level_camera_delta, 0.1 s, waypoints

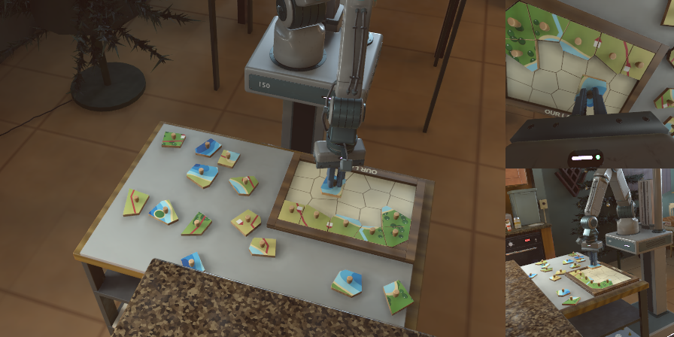R 197 997 910, 0 100 0, -100 0 -9, 11. Base. Camera 1864, 0 72 69, 100 0 0

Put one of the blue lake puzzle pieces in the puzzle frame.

R580515445500479500489 B500500500
